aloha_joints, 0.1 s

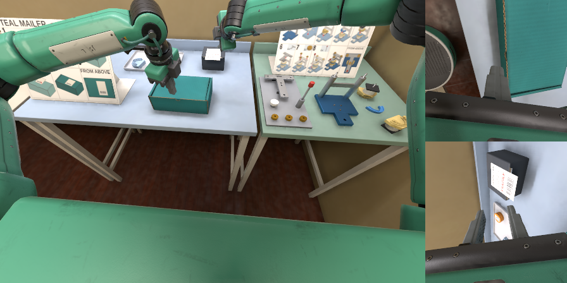R joints 116 8 -124 75 -109 34 -21, 826 37 195, 77 27 -58, -54 -19 -82, 36. L joints 97 44 -85 112 -91 93 -40, 565 183 140, 18 0 -98, 94 -30 17, 0. Torso joints 557. Base. Camera 128 7 477, 57 5 -82, 8 -100 0
[1.699, 0.771, -1.486, 1.947, -1.590, 1.631, -0.701, 0.00, 2.030, 0.148, -2.163, 1.305, -1.903, 0.587, -0.362, 0.33, 0.557, 0.000, 0.000, 0.000]

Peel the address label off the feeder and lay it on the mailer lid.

[1.698, 0.771, -1.486, 1.946, -1.590, 1.631, -0.702, 0.00, 2.000, 0.135, -2.166, 1.289, -1.978, 0.580, -0.284, 0.33, 0.557, 0.000, 0.000, 0.000]
